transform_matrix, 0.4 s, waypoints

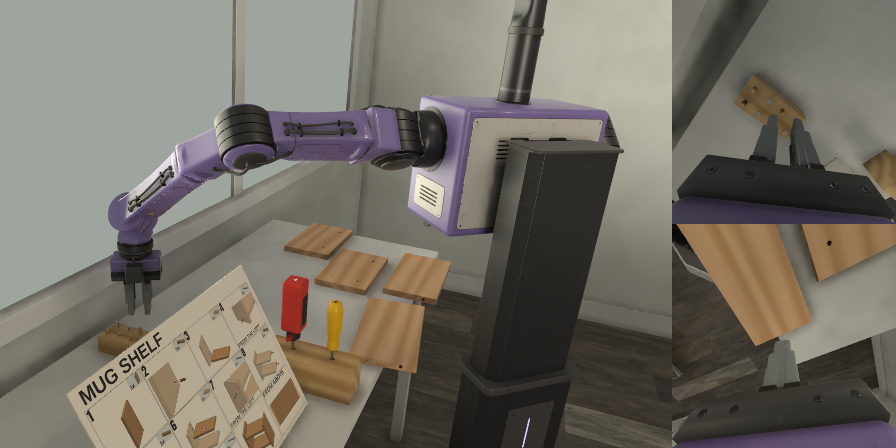R 530 -150 903, 0 0 -100, 82 57 0, 0. L 250 710 863, -1 -1 -100, -17 -98 2, 21. Base. Camera -857 740 1458, 87 -36 -34, -36 -93 7
right matrix: -0.571 0.821 0.002 0.530 0.821 0.571 0.001 -0.150 0.000 0.002 -1.000 0.903; gripper: 0.000
left matrix: 0.985 -0.174 -0.007 0.250 -0.174 -0.985 -0.014 0.710 -0.005 0.015 -1.000 0.863; gripper: 0.021
base: 0.000 0.000 0.000

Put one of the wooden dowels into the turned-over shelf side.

right matrix: -0.571 0.821 0.001 0.530 0.821 0.571 0.002 -0.151 0.001 0.002 -1.000 0.903
left matrix: 0.985 -0.173 0.002 0.250 -0.173 -0.985 0.001 0.711 0.002 -0.001 -1.000 0.815
